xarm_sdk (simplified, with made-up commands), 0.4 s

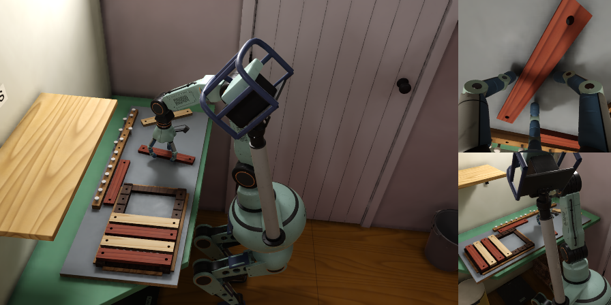R 323 -139 42, 0 0 -100, 29 96 0, 70, tips 0 -43 147, 37 22 147, -38 22 146. Base. Camera 182 1256 1262, -7 -76 -65, -100 3 6
arm.set_servo_cartesian([322.8, -139.4, 42.2, -179.7, -0.2, 163.2])
arm.set_gripper_position(421)
arm.move_thumb(0.0, -43.0, 146.6)
arm.move_index(37.2, 21.6, 146.8)
arm.move_middle(-37.6, 22.2, 146.3)
base.move(0.0, 0.0, 0.0)

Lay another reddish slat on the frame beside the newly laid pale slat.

arm.set_servo_cartesian([322.9, -139.2, 32.8, -179.7, -0.1, 163.3])
arm.set_gripper_position(422)
arm.move_thumb(0.0, -43.2, 146.5)
arm.move_index(37.0, 22.3, 146.3)
arm.move_middle(-37.4, 21.9, 146.3)
base.move(-0.2, 0.0, 0.0)
